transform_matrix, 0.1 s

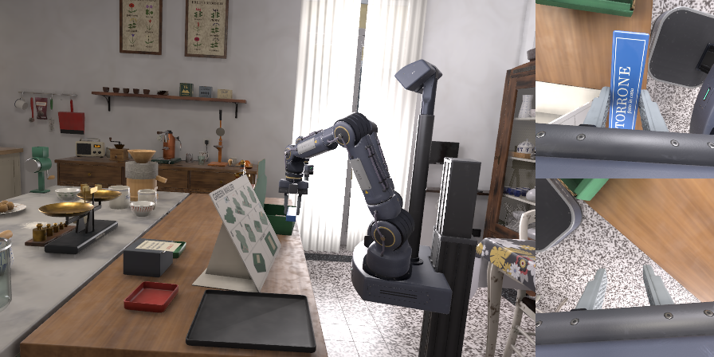R 464 -404 147, 0 0 -100, 86 -51 0, 45. L 421 28 127, 0 0 -100, -99 -15 0, 35. Base. Camera 158 1449 463, 25 -96 -15, -96 -26 6
right matrix: 0.509 0.861 0.000 0.464 0.861 -0.509 0.004 -0.404 0.004 -0.003 -1.000 0.147; gripper: 0.045
left matrix: 0.152 -0.988 0.001 0.421 -0.988 -0.152 0.002 0.028 -0.001 -0.001 -1.000 0.127; gripper: 0.035
base: 0.000 0.000 0.000

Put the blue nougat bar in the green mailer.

right matrix: 0.509 0.861 -0.001 0.464 0.861 -0.509 0.005 -0.404 0.004 -0.004 -1.000 0.147
left matrix: 0.139 -0.990 0.001 0.458 -0.990 -0.139 0.003 -0.032 -0.003 -0.001 -1.000 0.126; gripper: 0.034
